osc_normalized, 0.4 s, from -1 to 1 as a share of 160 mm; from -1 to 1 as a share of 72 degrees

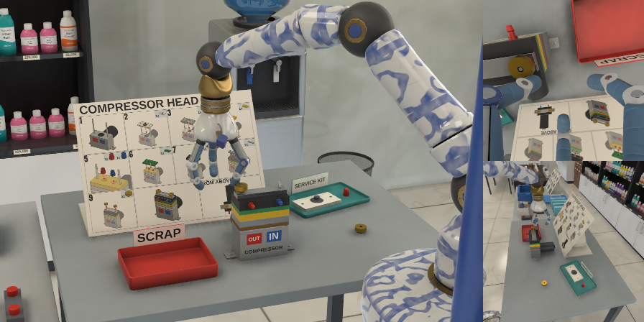R 577 211 163, 1 -1 -100, 80 60 0, 64, tips 0 -39 146, 35 21 146, -35 20 146. Base. Camera -754 1000 797, 79 -50 -36, -54 -84 1

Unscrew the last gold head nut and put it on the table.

[-0.177, -0.006, 0.001, 0.000, 0.000, 0.000, 0.07, 0.000, -0.013, 0.006, 0.000, 0.000, 0.000, 0.000, 0.000, 0.000, 0.001, 0.002, 0.001]
